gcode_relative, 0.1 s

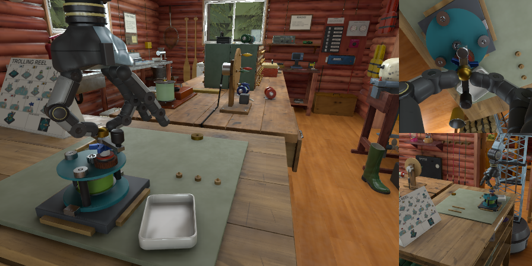R 813 22 1070, -1 -1 -100, -54 -84 1, 15, tips 0 -22 157, 30 108 169, 0 16 160, -30 112 167. Camera 551 377 1223, 21 -91 -35, -97 -23 1

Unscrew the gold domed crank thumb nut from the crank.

G91 G1 X0.2 Y-0.6 Z0.2 A0.4 B0.2 C10.7 S0.0
M100 (index) 0.0 -1.7 0.5
M100 (middle) 0.0 -1.4 -0.6
M100 (ring) 0.0 -2.5 1.9
